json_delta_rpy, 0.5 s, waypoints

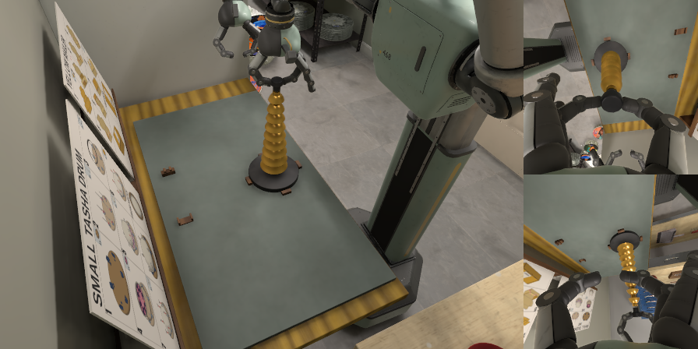R 476 -267 1157, 10 52 -85, -98 19 1, 24, tips 0 -22 129, 23 102 129, 0 20 130, -23 102 129. L 451 -37 1205, 0 0 -100, 98 -17 0, 23, tips 0 22 129, 23 -79 145, 0 -18 130, -23 -80 144. Base. Camera 731 629 1680, -23 -63 -74, -94 34 0

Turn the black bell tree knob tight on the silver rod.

{"right": {"position": {"x": 0.3, "y": 0.1, "z": 0.0}, "grip": 0.20, "thumb": {"thumb_x": 0.0, "thumb_y": 0.0, "thumb_z": 0.1}, "index": {"index_x": 0.0, "index_y": 0.4, "index_z": -0.2}, "middle": {"middle_x": 0.0, "middle_y": 0.1, "middle_z": -0.1}, "ring": {"ring_x": 0.0, "ring_y": 0.1, "ring_z": -0.1}}, "left": {"position": {"x": 1.4, "y": 2.4, "z": -0.5}, "rotation": {"roll": 0.1, "pitch": -0.1, "yaw": -63.0}, "grip": 0.06, "thumb": {"thumb_x": 0.0, "thumb_y": -7.7, "thumb_z": -3.3}, "index": {"index_x": 0.0, "index_y": 0.4, "index_z": 0.2}, "middle": {"middle_x": 0.0, "middle_y": 11.2, "middle_z": -5.5}, "ring": {"ring_x": 0.0, "ring_y": 1.5, "ring_z": 0.6}}, "base": {"forward": 0.1, "left": 0.2, "turn_left": 0.0}}
